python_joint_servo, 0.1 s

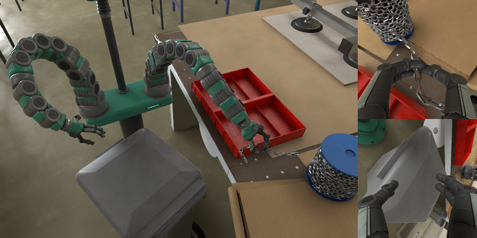R joints 30 2 21 31 0 20 -101, 428 -243 139, 19 67 -72, 27 67 69, 78, tips 0 -49 145, 12 46 147, -12 46 147. L joints -5 13 12 17 -59 11 129, 863 442 183, 65 40 -65, 37 -91 -19, 0, tips 0 12 130, 12 4 127, -12 -14 133. Camera 1377 -186 1144, -64 26 -72, 41 91 -3
right.servo_j([0.528, 0.041, 0.371, 0.546, -0.001, 0.344, -1.757])
right.gripper.move(0.078)
right.move_thumb(0.000, -0.049, 0.145)
right.move_index(0.012, 0.046, 0.147)
right.move_middle(-0.012, 0.046, 0.147)
left.servo_j([-0.088, 0.228, 0.209, 0.294, -1.033, 0.189, 2.255])
left.gripper.move(0.000)
left.move_thumb(0.000, 0.012, 0.130)
left.move_index(0.012, 0.004, 0.127)
left.move_middle(-0.012, -0.014, 0.133)

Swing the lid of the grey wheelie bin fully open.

right.servo_j([0.688, 0.077, 0.434, 0.585, -0.053, 0.312, -1.830])
right.gripper.move(0.080)
right.move_thumb(0.000, -0.050, 0.146)
right.move_index(0.012, 0.048, 0.147)
right.move_middle(-0.012, 0.048, 0.147)
left.servo_j([-0.063, 0.211, 0.225, 0.312, -1.046, 0.176, 2.214])
left.move_thumb(0.000, -0.005, 0.119)
left.move_index(0.012, 0.009, 0.123)
left.move_middle(-0.012, 0.009, 0.117)
